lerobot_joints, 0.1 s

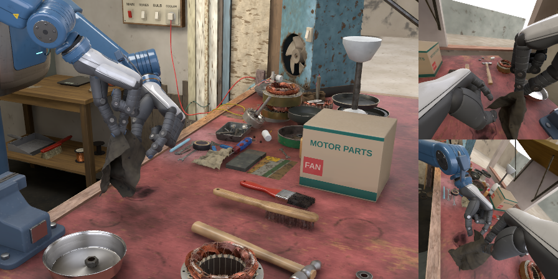R joints -30 125 11 107 136 -26 -31, 691 -415 1085, 1 0 -100, 79 62 1, 0, tips 19 59 177, 26 74 179, 9 64 89, -14 61 80, -31 59 72. L joints 53 0 -60 85 35 -59 71, 723 -346 1007, -14 -65 -74, -98 21 1, 13, tips 21 -41 177, 30 -91 178, 1 -62 105, -15 -57 94, -31 -56 85. Torso joints 410. Camera 1200 -1400 1452, -27 90 -34, 96 28 0
{"right_j1.pos": -30.5, "right_j2.pos": 124.9, "right_j3.pos": 11.1, "right_j4.pos": 106.8, "right_j5.pos": 136.1, "right_j6.pos": -25.6, "right_j7.pos": -31.1, "right_grip.pos": 0, "right_thumb_x.pos": 18.5, "right_thumb_y.pos": 58.6, "right_thumb_z.pos": 176.9, "right_index_x.pos": 25.5, "right_index_y.pos": 73.8, "right_index_z.pos": 178.8, "right_middle_x.pos": 9.0, "right_middle_y.pos": 64.3, "right_middle_z.pos": 88.6, "right_ring_x.pos": -14.2, "right_ring_y.pos": 61.1, "right_ring_z.pos": 79.6, "right_little_x.pos": -31.1, "right_little_y.pos": 59.0, "right_little_z.pos": 72.5, "left_j1.pos": 53.4, "left_j2.pos": -0.2, "left_j3.pos": -59.7, "left_j4.pos": 85.4, "left_j5.pos": 35.4, "left_j6.pos": -59.1, "left_j7.pos": 70.8, "left_grip.pos": 10, "left_thumb_x.pos": 21.2, "left_thumb_y.pos": -41.5, "left_thumb_z.pos": 176.8, "left_index_x.pos": 30.2, "left_index_y.pos": -90.8, "left_index_z.pos": 177.9, "left_middle_x.pos": 1.1, "left_middle_y.pos": -61.5, "left_middle_z.pos": 105.3, "left_ring_x.pos": -14.9, "left_ring_y.pos": -57.3, "left_ring_z.pos": 94.2, "left_little_x.pos": -30.8, "left_little_y.pos": -55.9, "left_little_z.pos": 85.1, "t1.pos": 409.7}

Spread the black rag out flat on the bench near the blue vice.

{"right_j1.pos": -30.5, "right_j2.pos": 125.0, "right_j3.pos": 11.1, "right_j4.pos": 106.8, "right_j5.pos": 136.1, "right_j6.pos": -25.6, "right_j7.pos": -31.1, "right_grip.pos": 0, "right_thumb_x.pos": 24.0, "right_thumb_y.pos": 85.9, "right_thumb_z.pos": 166.2, "right_index_x.pos": 28.3, "right_index_y.pos": 44.8, "right_index_z.pos": 166.3, "right_middle_x.pos": 9.0, "right_middle_y.pos": 64.3, "right_middle_z.pos": 88.5, "right_ring_x.pos": -14.4, "right_ring_y.pos": 61.5, "right_ring_z.pos": 79.3, "right_little_x.pos": -30.5, "right_little_y.pos": 58.8, "right_little_z.pos": 73.1, "left_j1.pos": 53.4, "left_j2.pos": -0.2, "left_j3.pos": -59.7, "left_j4.pos": 85.4, "left_j5.pos": 35.4, "left_j6.pos": -59.1, "left_j7.pos": 70.8, "left_grip.pos": 10, "left_thumb_x.pos": 21.4, "left_thumb_y.pos": -41.6, "left_thumb_z.pos": 176.8, "left_index_x.pos": 29.0, "left_index_y.pos": -91.0, "left_index_z.pos": 178.6, "left_middle_x.pos": 0.3, "left_middle_y.pos": -62.1, "left_middle_z.pos": 105.6, "left_ring_x.pos": -15.4, "left_ring_y.pos": -57.4, "left_ring_z.pos": 94.1, "left_little_x.pos": -30.3, "left_little_y.pos": -55.9, "left_little_z.pos": 85.0, "t1.pos": 409.7}
